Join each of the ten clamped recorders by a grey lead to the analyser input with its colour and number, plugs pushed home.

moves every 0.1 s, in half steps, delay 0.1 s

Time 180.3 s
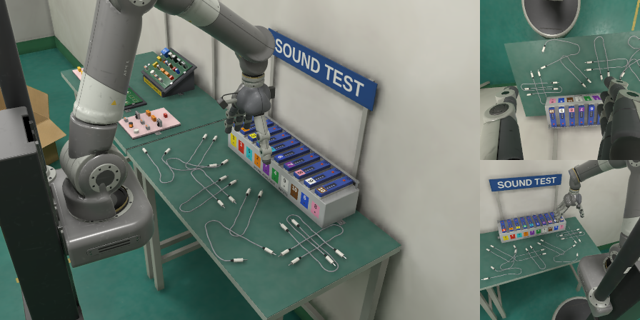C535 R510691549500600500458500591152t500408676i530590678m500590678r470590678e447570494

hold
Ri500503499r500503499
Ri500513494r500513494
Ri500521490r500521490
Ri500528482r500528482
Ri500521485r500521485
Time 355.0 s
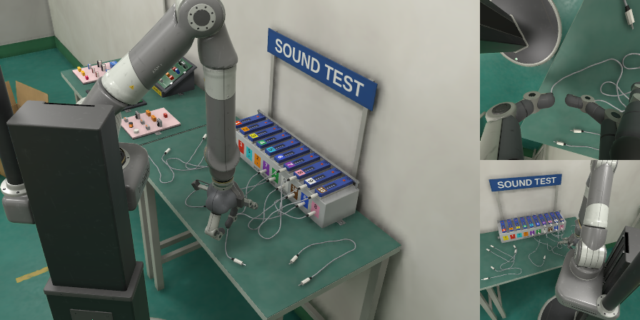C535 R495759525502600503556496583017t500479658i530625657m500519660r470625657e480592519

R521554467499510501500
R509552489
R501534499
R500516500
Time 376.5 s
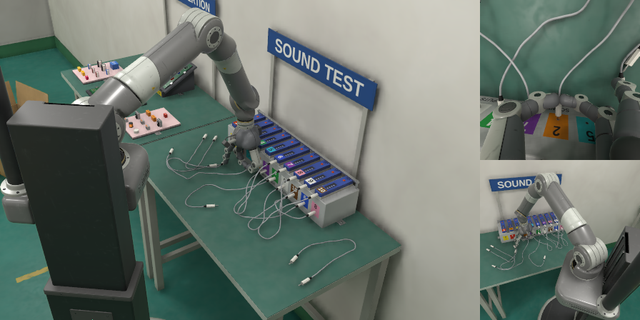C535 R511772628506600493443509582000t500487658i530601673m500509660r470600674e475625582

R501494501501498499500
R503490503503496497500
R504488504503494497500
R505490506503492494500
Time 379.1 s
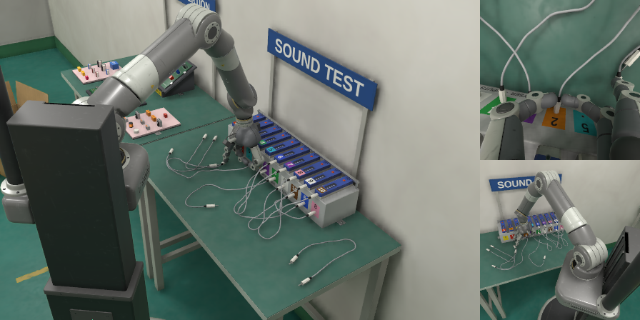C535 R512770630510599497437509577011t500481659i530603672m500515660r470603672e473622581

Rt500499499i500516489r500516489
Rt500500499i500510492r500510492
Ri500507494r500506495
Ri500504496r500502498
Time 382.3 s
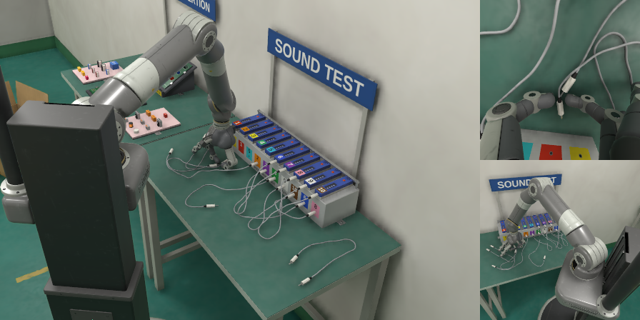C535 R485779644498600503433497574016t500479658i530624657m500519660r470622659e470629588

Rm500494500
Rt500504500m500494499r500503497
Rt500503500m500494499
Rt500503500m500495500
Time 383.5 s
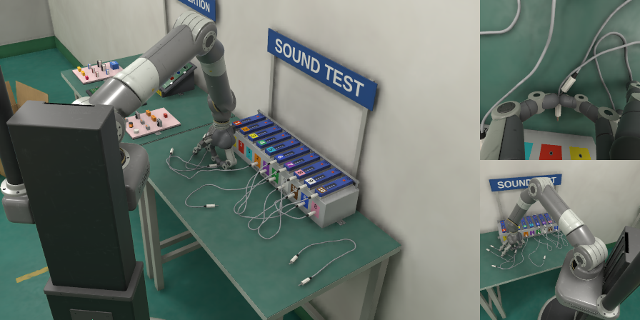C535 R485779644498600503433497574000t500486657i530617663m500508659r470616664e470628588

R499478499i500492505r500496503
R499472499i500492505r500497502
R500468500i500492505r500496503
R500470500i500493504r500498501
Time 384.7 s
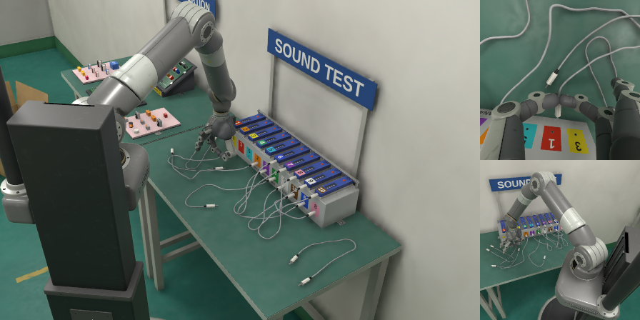C535 R485769644498600503433497574000t500486657i530600674m500508659r470604672e469622585

Rr500496502
R500498497
R510486488497504497500
R522476477493510493500
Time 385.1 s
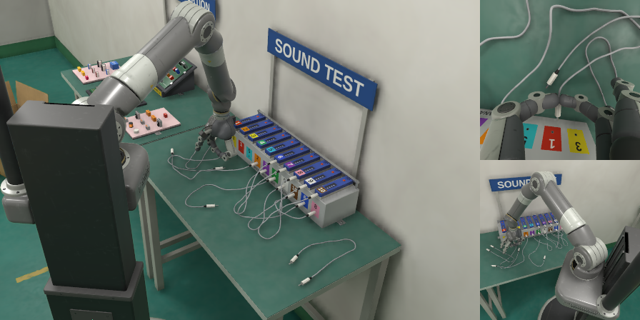C535 R486768643499600502434498575000t500486657i530600674m500508659r470600674e468620585

R533480462489516491500
R540496455488520490500e490494504
R542520477490514493500e501520510
R538538506496506496500e511544517
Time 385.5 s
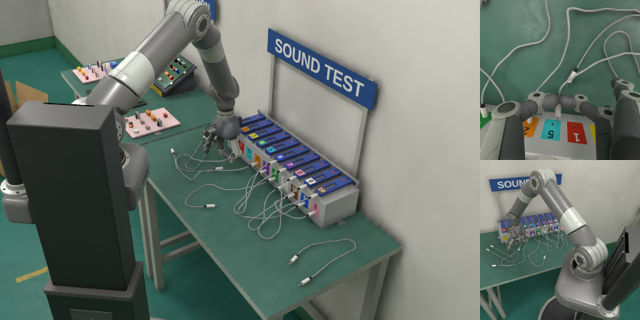C535 R495768635505600494444508582000t500486657i530600674m500508659r470600674e467620586

R532534517
R525516515
R512502508
R503500503
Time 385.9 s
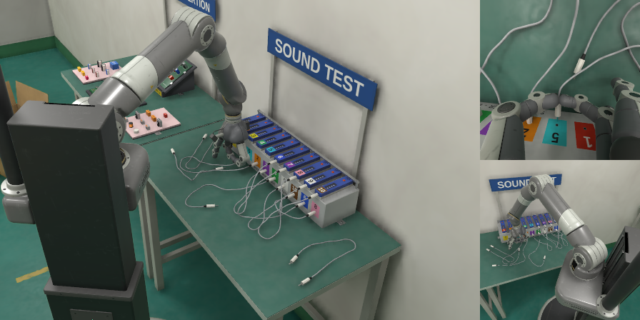C535 R500772638505600493444509583000t500486657i530600674m500508659r470600674e469626587

hold
hold
hold
R504498502
R507498504
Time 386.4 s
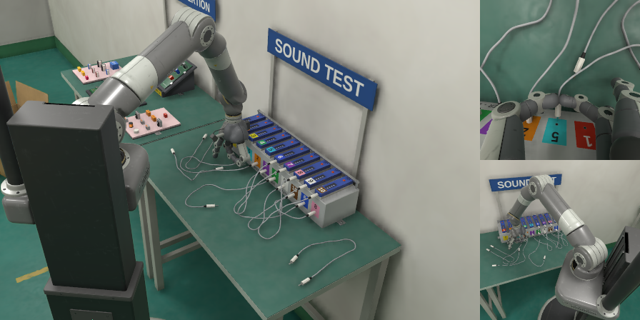C535 R500772638506600493444509583000t500486657i530600674m500508659r470600674e469626587

R507500504
R504502504
R504502504
R507502504
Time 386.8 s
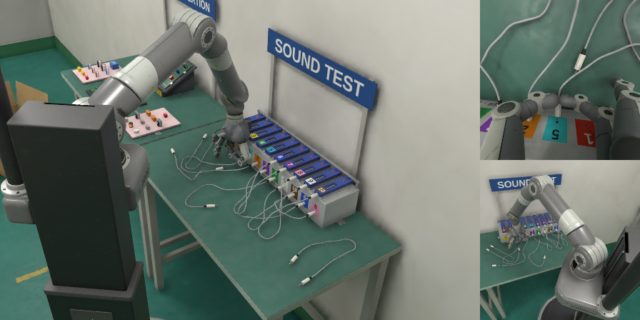C535 R501772639506600493444509583000t500486657i530600674m500508659r470600674e470627588

R508502503500498500500
R507502502
R506500503500498500500
hold
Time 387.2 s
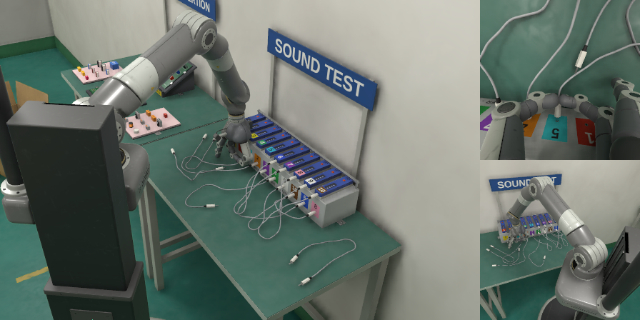C535 R503773640506600493443509582000t500486657i530600674m500508659r470600674e470629588

hold
R503492503501498499500
R503486503502496496500
R504486502502494496500
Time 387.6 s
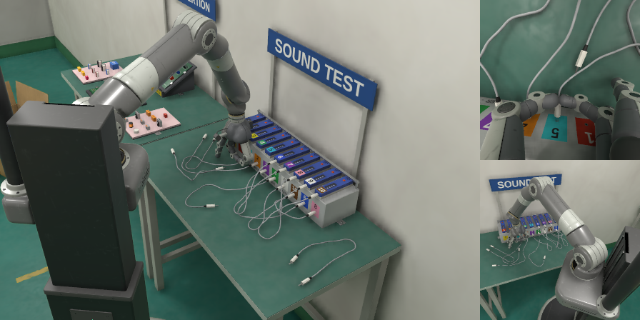C535 R503772640506600494442509581000t500486658i530600674m500508659r470600674e469627587

R504488504504492496500
R508490506504492496500
R508492506502492496500
R510496507503494497500
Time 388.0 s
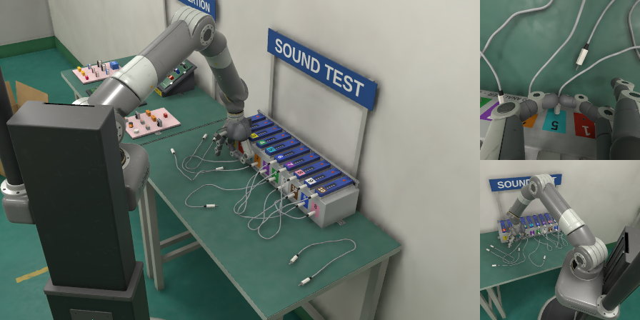C535 R503770640509599496439509578000t500486658i530600674m500508660r470600674e469625587

R514496512501496499500
R515494513
R518494516
hold
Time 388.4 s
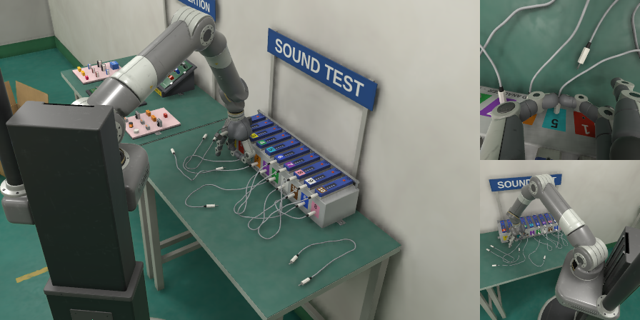C535 R504770641510599496437509577000t500486658i530600674m500508660r470600674e469626587

R515496510
hold
hold
R505494506
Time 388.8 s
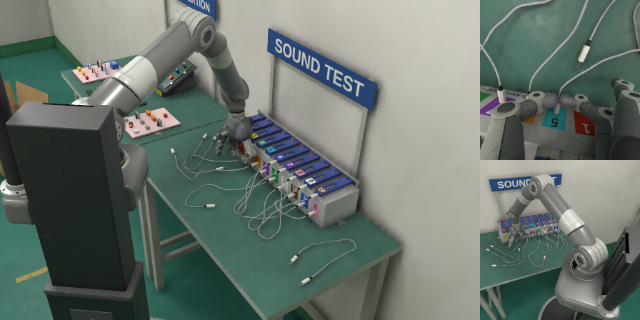C535 R505770641509599496437509577000t500486658i530600674m500508660r470600674e469626587

R497494500
R496494498
hold
hold
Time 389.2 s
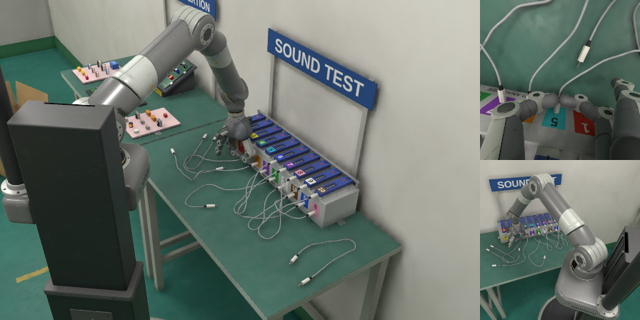C535 R504770641510599497437509577000t500485659i530600674m500508660r470600674e469625587

hold
Rt500502499m500498499
Rt500500499m500500501
Rt500498500m500502500
Rt500497500m500503500
Rt500495500i500502499m500506499r500502499
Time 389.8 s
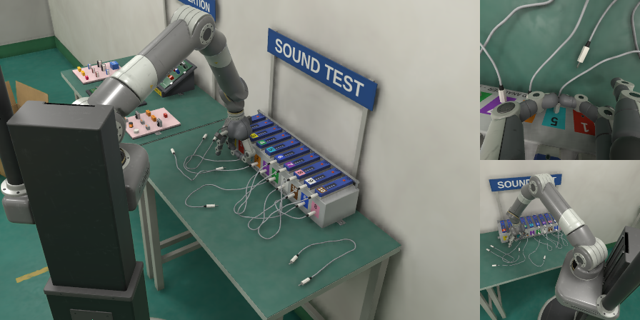C535 R504769641510599497437509577001t500485658i530600674m500509660r470600674e469625587

R500502500t500494500i500513492m500509500r500513492
Rt500496499i500516490r500516490
Ri500515490r500516489
Ri500513490r500513491
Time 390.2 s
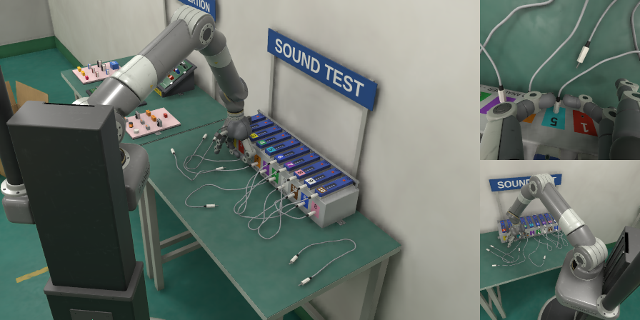C535 R504770641510599497437509577014t500479658i530613667m500517660r470612667e469625587

Ri500509492r500510492
Ri500507494
Rr500502498
Rr500503497
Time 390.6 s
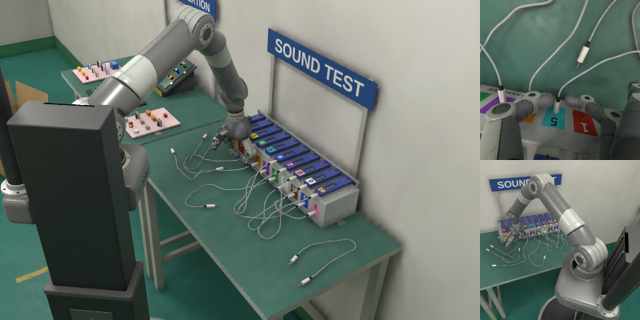C535 R504770641510599497437509577016t500479658i530623658m500518660r470620661e469625587

R500498500r500503497
R496488496r500503497
R490474493
R472466485501502501500r500503497
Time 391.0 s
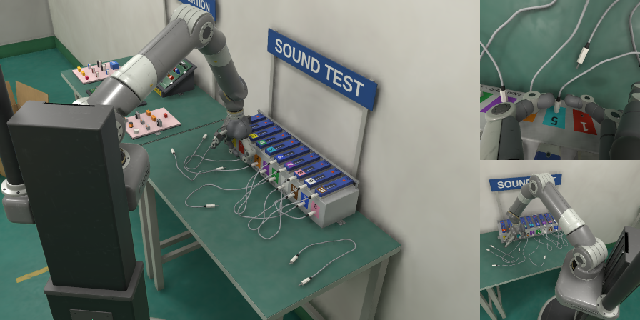C535 R503767641510599497437509577016t500479658i530625657m500518660r470619662e468622586

R449468474501508504500r500503497
R432480473503518506500r500506494
R423498479505530512500
R428512488508534514500
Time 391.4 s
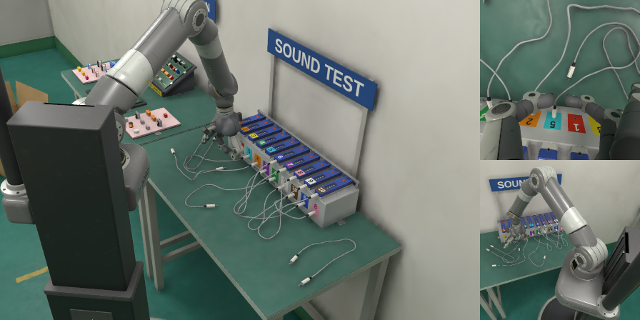C535 R489763636505600499448503585016t500479658i530625657m500518660r470618663e463613584

R444522492508530512500
R462526494505522509500
R479526498
R493518498
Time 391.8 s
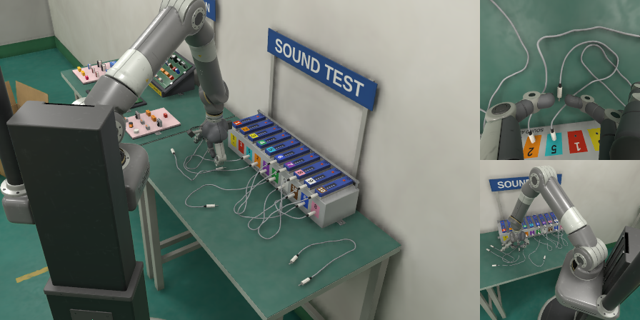C535 R480768635499600503462497593016t500479658i530625657m500518660r470619662e464614584

R499508499501500501500
hold
R500500500500500500500
R500500500
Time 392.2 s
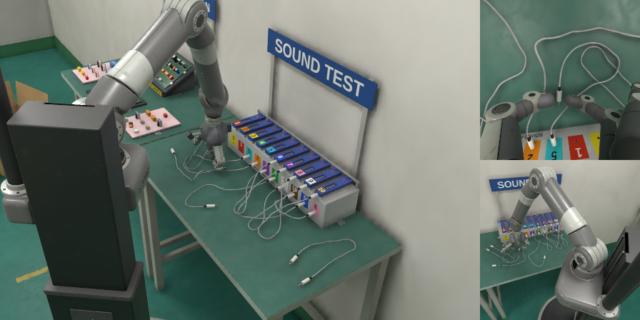C535 R480769635499600503463496593016t500479658i530625657m500518660r470619662e464615584

hold
hold
R500516500
R499534501
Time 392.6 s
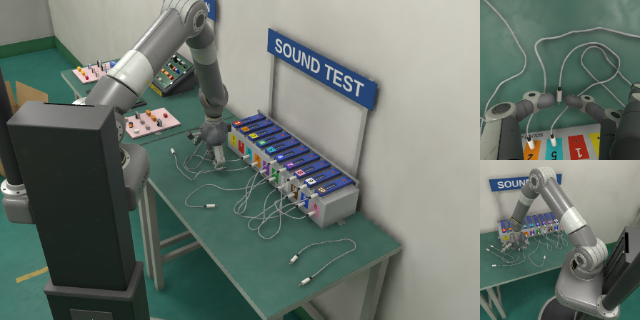C535 R480770634499600503463497593016t500479658i530625657m500518660r470619662e464616585

R499540501
R499536501
R499526501
R500520500
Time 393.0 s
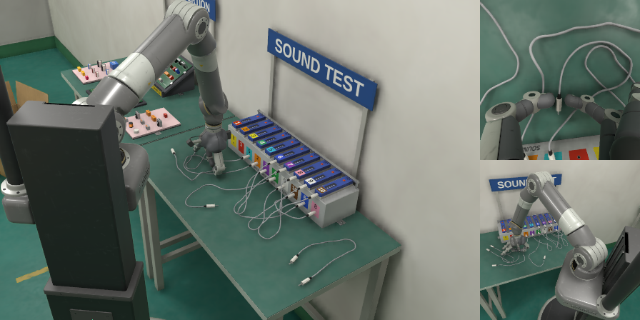C535 R479778635499600503462497593016t500479658i530625657m500518660r470619662e465622588

hold
hold
R500500500t500504500m500496500
Rt500505500m500495500
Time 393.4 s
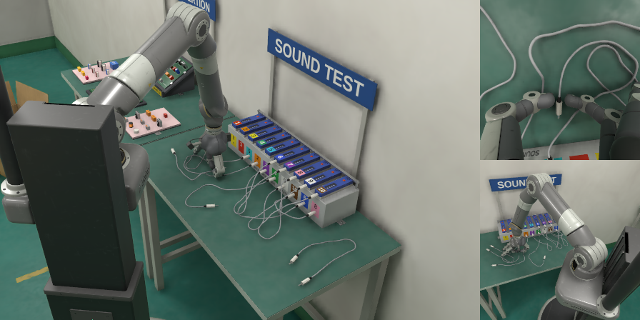C535 R479779635499600503463497593015t500479658i530625657m500518660r470619662e465623589

hold
Rt500504500m500495500
Rt500503500m500495500
Rt500503500m500495500
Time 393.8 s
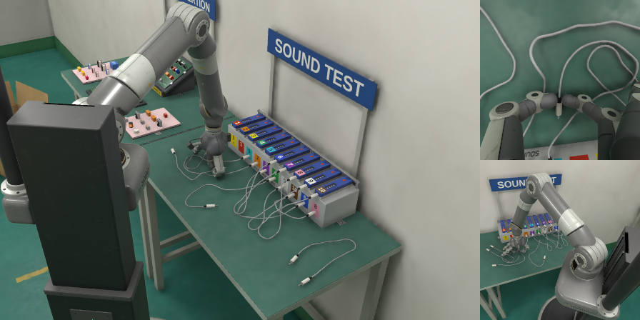C535 R479779635499600503463497593004t500484658i530625657m500512660r470619662e465623589

Rt500504500m500495500
Rt500504500m500495500
Rt500500499m500499499
Rt500502498i500497503m500495497r500504497
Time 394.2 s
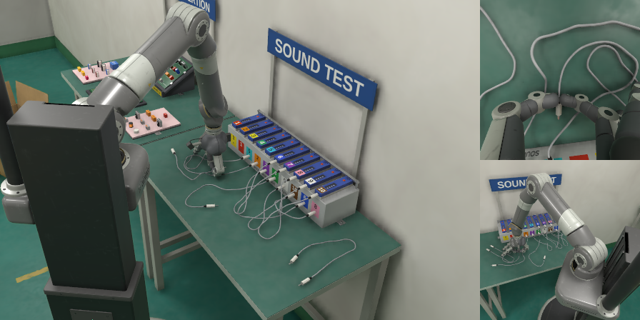C535 R479779635499600503463497593000t500486658i530625657m500509661r470619662e465623589

R500498500t500503498i500493506m500494497r500499501
R497490497i500493506m500494497r500496503
R492478494i500492506r500493505
R486466494i500492506r500493505
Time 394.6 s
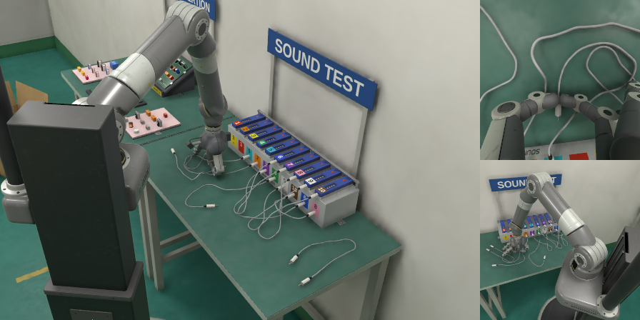C535 R478777634499600503463497593000t500486658i530618663m500508660r470616665e465621588

R486454497i500492506r500493505
R492446497i500492505r500492505
R496444498
R499458499
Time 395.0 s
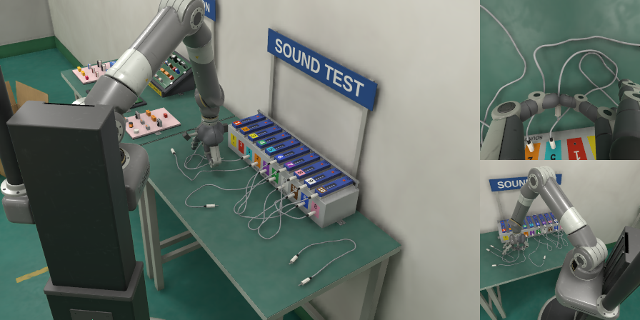C535 R476766634499600504462496593000t500486658i530608670m500508660r470607670e462611584

R500472500i500494503r500495503
Ri500494503r500495503
R500496500
R500500500
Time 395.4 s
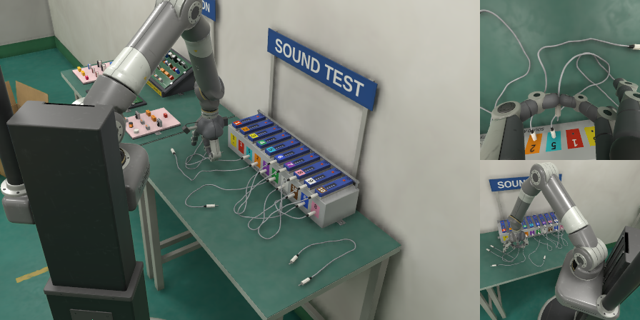C535 R476762634499600503463496593000t500486658i530602673m500508660r470602673e461609582

hold
R503498497
R517490489497496500500i500498501
R535480476496492498500
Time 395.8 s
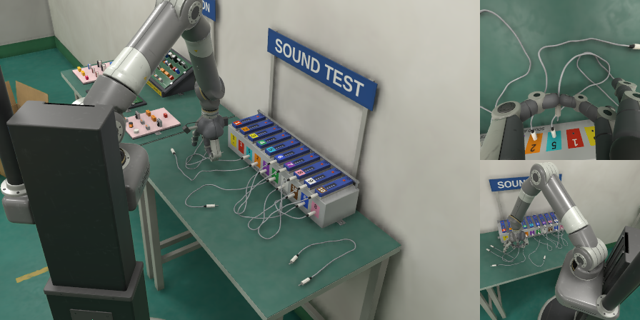C535 R478761633499600502461497592000t500486658i530601673m500508660r470601674e462608581

R556468464494490497500
R571458453493488496500
R577454448493486496500
R578456446493486496500
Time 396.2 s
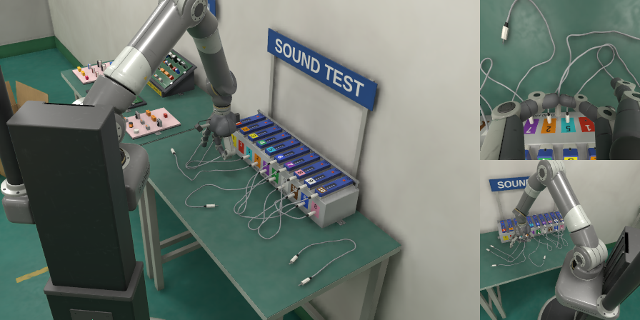C535 R492753623502600498453502588000t500486658i530600674m500508660r470601674e466603573

R580466445493486496500
R580480450493486496500
R567510473493492496500
R552534500496496498500
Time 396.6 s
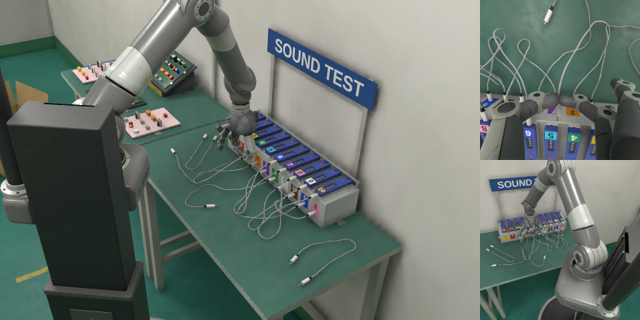C535 R509749612505600494445508583000t500486658i530600674m500508660r470601674e471602567

R536534515
R526518517
R512504508
hold
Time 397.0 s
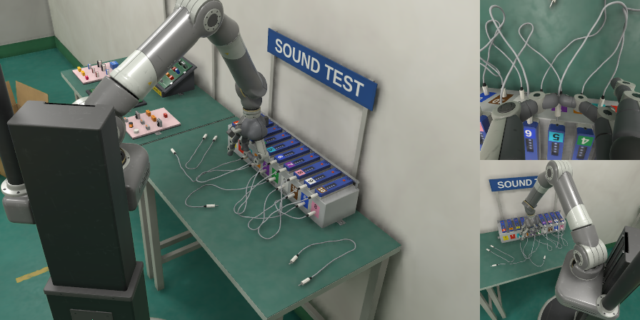C535 R515754615505600493444509583000t500486658i530600674m500508660r470601674e475609569

hold
hold
R504498504
R507496507
R505498506
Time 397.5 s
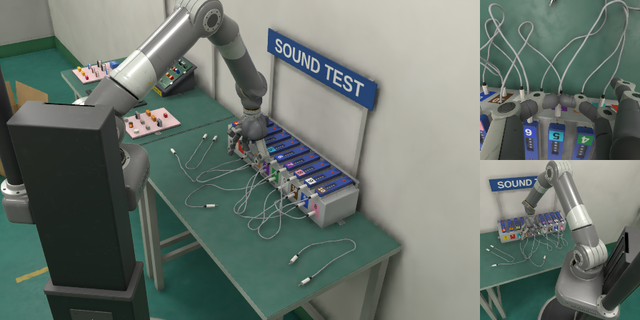C535 R516753616505600493444509583000t500486658i530600674m500508660r470601674e475609569

R506502503
R506504503
R506504503
R506502503500498500500
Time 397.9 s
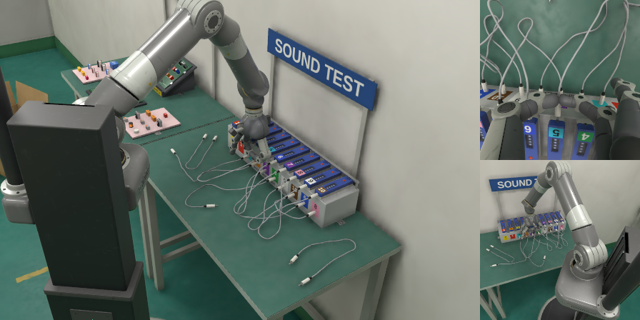C535 R517754617505600493444509583000t500486658i530600674m500508660r470601674e476610569

R506500503500496500500
R506500503
R504500502
hold
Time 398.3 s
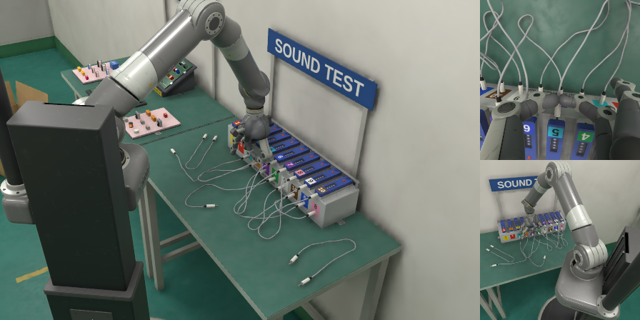C535 R518754617505600493443509582000t500486658i530600674m500508660r470601674e476611569

hold
R504492502500498497500
R504486502502496496500
R504486504504494496500
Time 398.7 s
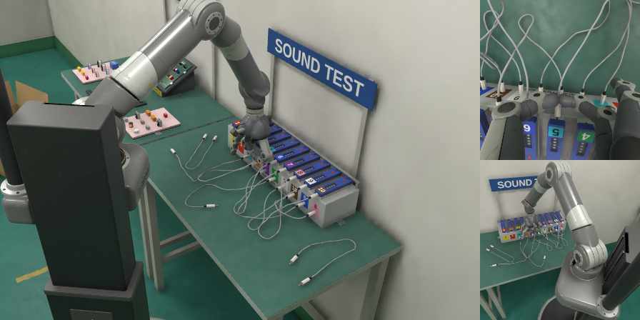C535 R518753617506600493442509581000t500486658i530600674m500508660r470601674e475609569

R504490504504492496500
R504492504503492494500
R505492506503492494500
R510494507
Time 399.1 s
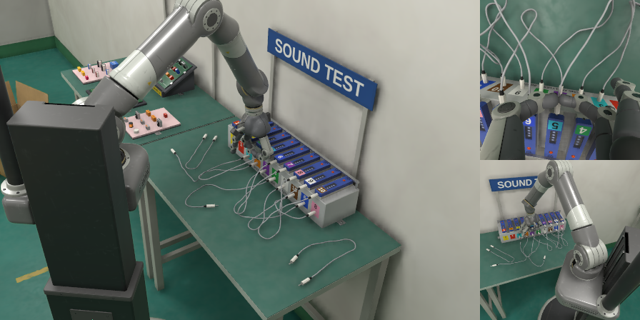C535 R518752617510599496438509578000t500486659i530600674m500508660r470601674e474607568

R512498510
R516498515500498500500
R518494516
R515494513501498499500
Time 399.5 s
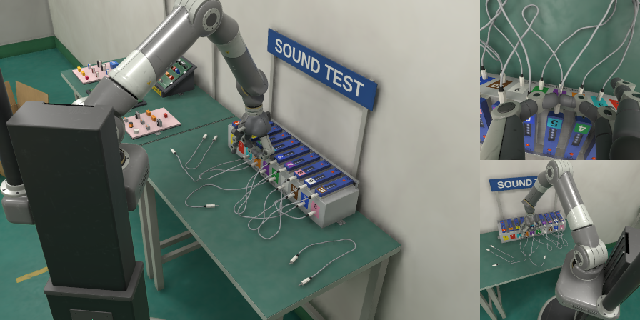C535 R519752618510599496437509577000t500486659i530600674m500508660r470601674e475608569

R515494510
hold
hold
R505494506
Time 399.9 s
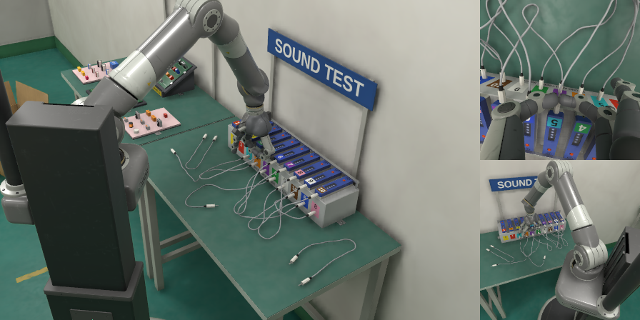C535 R519752618509599496437509577000t500486659i530600674m500508660r470601674e475609569

R497494500
R496494498
hold
hold
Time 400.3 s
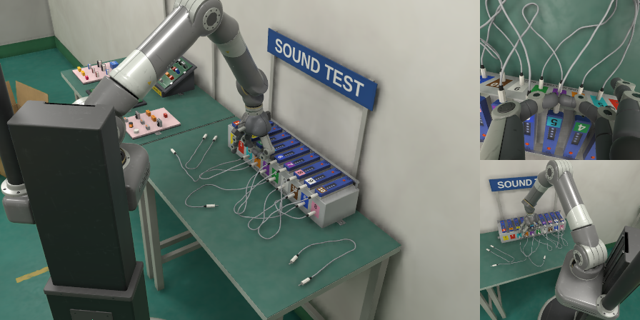C535 R519751618510599497437509577000t500485659i530600674m500508660r470601674e474607568

hold
Rm500497498
Rt500501499m500499499
Rt500499500m500501500
Rt500497500m500502500
Rt500496500m500504500
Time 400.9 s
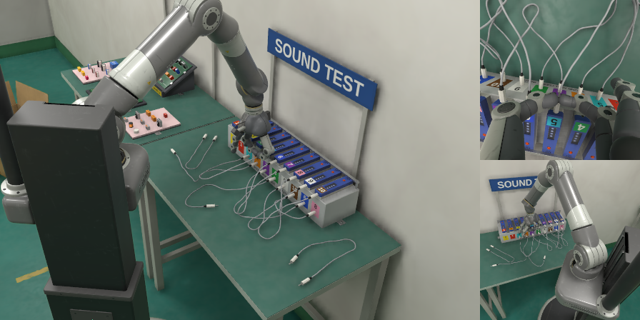C535 R519751618510599497437509577000t500485659i530600674m500508660r470601674e474607568

Rt500492499i500509495m500510500r500509495
Rt500495499i500515491r500515490
Rt500497499i500516490r500518487
Ri500514490r500512491
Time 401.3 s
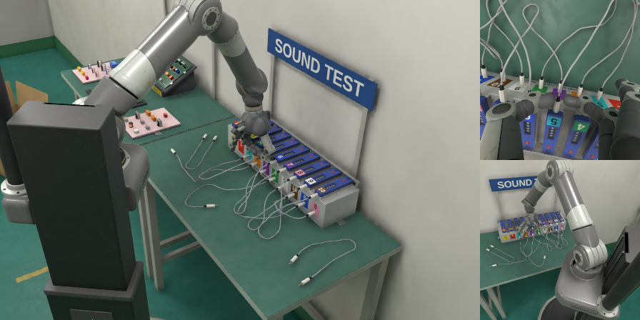C535 R519751618510599497437509577015t500479658i530612667m500517660r470614666e474607568

Ri500511492r500510492
Ri500509493r500506495
Rr500504496
hold
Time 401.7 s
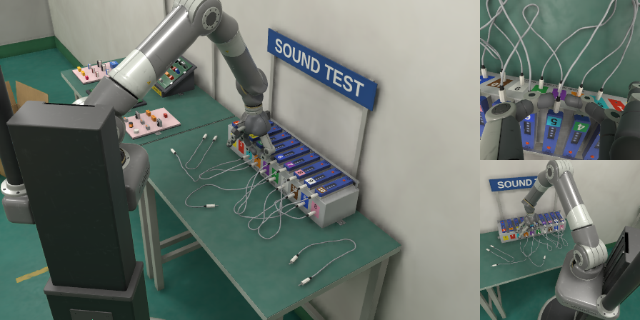C535 R519751618510599497437509577016t500479658i530624658m500518660r470623658e474607568

Rr500502499
R499496499t500501500
R492482494
R481468488
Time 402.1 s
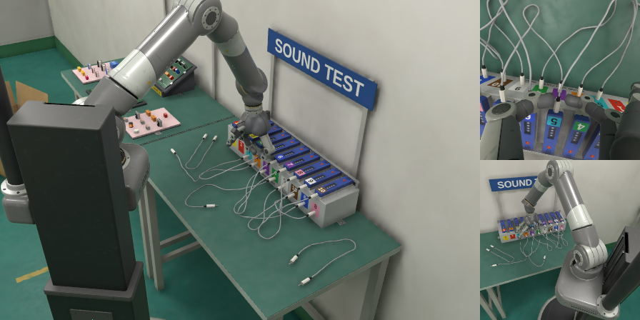C535 R518749618510599497437509577016t500479658i530624657m500518660r470625657e473605567

R460466472501504501500
R438474454500512503500
R424490439501524504500
R418508432504534507500
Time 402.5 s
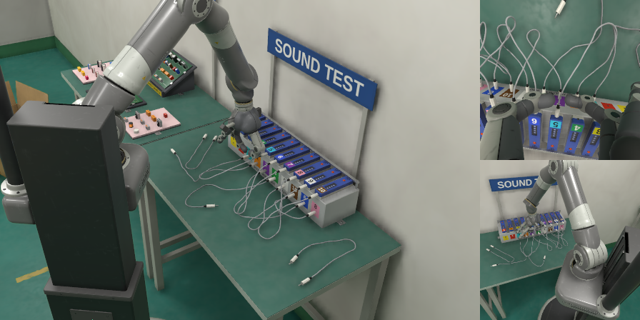C535 R506744609509600497445507583016t500479658i530624657m500518660r470625657e466595563

R416520428505538509500
R419524428504538507500
R418526429504538507500
R416530430505536509500
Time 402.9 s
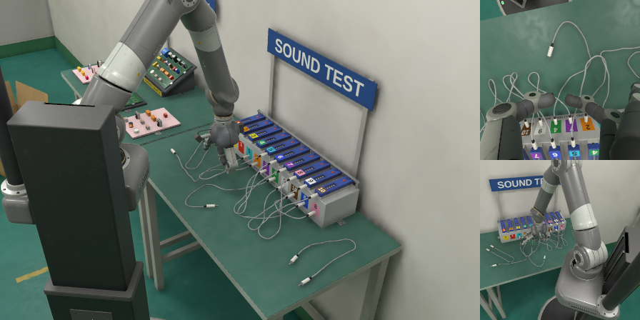C535 R487749593503600500471501596015t500479658i530624657m500518660r470625657e461590560

R426540435505532506500
R440552444504528504500
R463564469503516503500
R486568488501506501500
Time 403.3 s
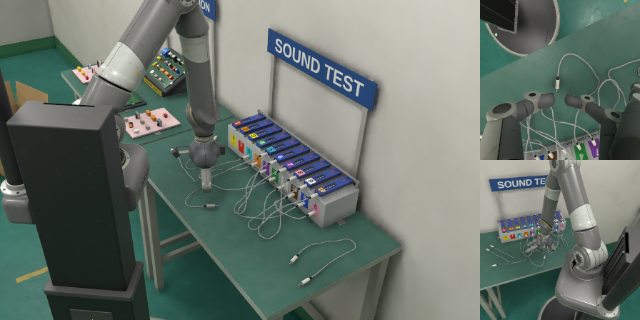C535 R473760582500600504491497600015t500479658i530624657m500518660r470625657e463594564

R497554497
R500534500
R500516500
hold
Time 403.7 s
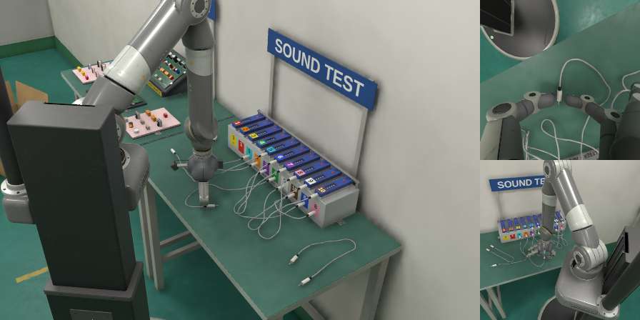C535 R473769581500600503492497600015t500479658i530624657m500518660r470625657e467602570

hold
hold
R499516501
R500534503
R500538503
